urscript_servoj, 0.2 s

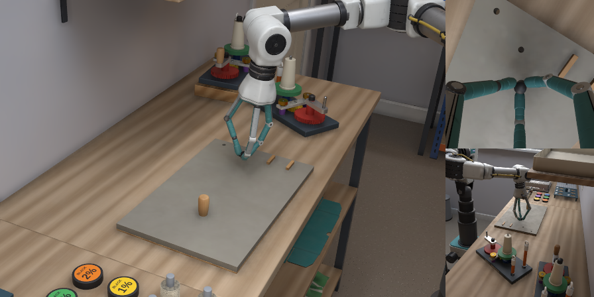R joints 95 56 -98 101 -95 78 46, 545 -232 53, 12 1 -99, -99 0 -12, 12, tips 0 -12 199, 11 7 199, -11 6 198. Torso joints 318. Base. Camera 60 949 746, 37 -80 -47, -89 -44 6
servoj([1.6611, 0.9779, -1.7034, 1.7593, -1.6590, 1.3700, 0.7944])
rq_move(237)
set_thumb([0.000, -0.012, 0.199])
set_index([0.011, 0.007, 0.199])
set_middle([-0.011, 0.006, 0.198])
set_torso([0.318])
set_base([0.000, 0.000, 0.0000])

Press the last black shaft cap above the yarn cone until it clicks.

servoj([1.7140, 1.0822, -1.6941, 1.7156, -1.6079, 1.4131, 0.6386])
rq_move(255)
set_thumb([0.000, -0.001, 0.196])
set_index([-0.003, -0.002, 0.193])
set_middle([0.003, -0.002, 0.193])
set_base([0.000, 0.000, 0.0003])
